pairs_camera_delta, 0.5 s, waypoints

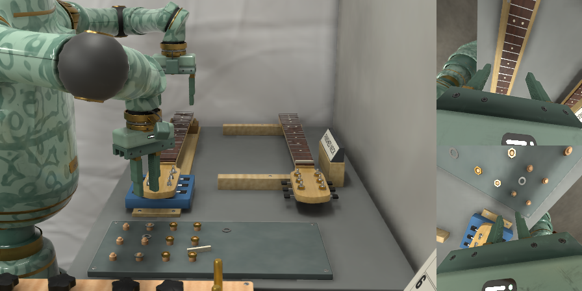R -138 80 1114, 0 96 30, -73 20 -65, 26. L -114 -119 1531, 1 96 29, 100 0 -3, 75. Base. Camera 469, -1 -96 -29

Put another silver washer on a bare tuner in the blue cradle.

R: position x=+5 y=+76 z=-145 rotation rx=-0.3 ry=+0.1 rz=+0.0 | L: position x=+0 y=+0 z=+0 rotation rx=+0.1 ry=+0.0 rz=+0.0 | base forward=+0 left=+0 turn_left=+0.0
